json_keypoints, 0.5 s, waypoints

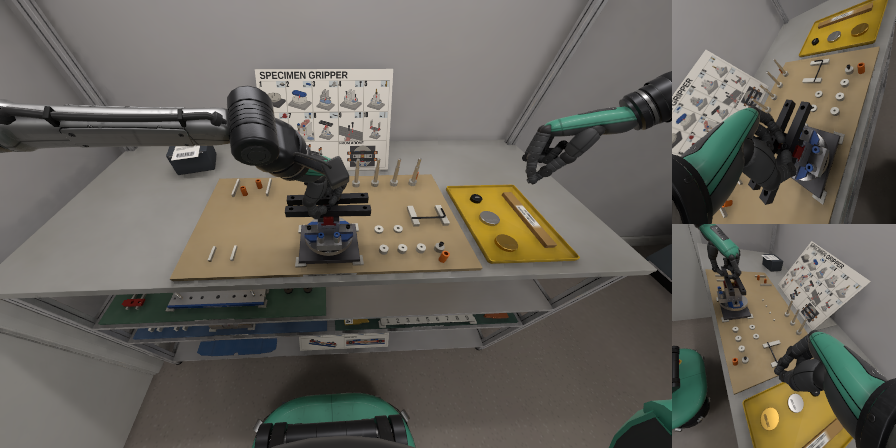R 475 -398 204, -24 24 -94, 71 70 0, 0, tips 10 46 123, 21 48 123, 6 44 68, -10 41 60, -22 41 54. L 463 -5 149, 0 1 -100, -76 64 1, 5, tips 19 -32 106, 18 -60 108, 6 -44 64, -10 -42 56, -22 -41 51. Base. Head -3 40. Camera 146 -5 457, 67 -4 -74, -5 -100 1
{"right": {"points": [503.5, -427.0, 316.7, 467.9, -404.9, 203.8, 482.2, -390.8, 203.9], "thumb": [9.5, 46.0, 123.4], "index": [21.4, 48.0, 122.9], "middle": [6.1, 44.1, 67.6], "ring": [-9.7, 41.2, 59.9], "little": [-21.5, 40.6, 54.5]}, "left": {"points": [463.3, -5.5, 268.5, 453.2, 3.3, 148.6, 472.7, -13.1, 148.4], "thumb": [18.6, -31.7, 106.3], "index": [18.2, -60.1, 107.8], "middle": [6.4, -44.3, 64.3], "ring": [-10.1, -42.1, 56.4], "little": [-22.4, -41.2, 51.3]}, "base": [0.0, 0.0, 0.000], "head": [-0.052, 0.696]}

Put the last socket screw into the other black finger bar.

{"right": {"points": [503.0, -426.4, 316.8, 468.0, -404.3, 203.7, 482.4, -389.9, 203.9], "thumb": [10.7, 45.9, 123.5], "index": [21.4, 47.5, 123.0], "middle": [6.1, 44.1, 66.9], "ring": [-9.8, 41.2, 60.0], "little": [-21.2, 40.4, 54.3]}, "left": {"points": [462.8, -22.1, 288.2, 453.0, -12.7, 168.3, 471.9, -30.4, 168.1], "thumb": [17.7, -32.3, 106.3], "index": [17.7, -62.4, 107.7], "middle": [6.4, -43.0, 73.1], "ring": [-10.0, -38.8, 63.7], "little": [-21.2, -39.3, 58.8]}, "base": [-0.6, 0.1, 0.000]}
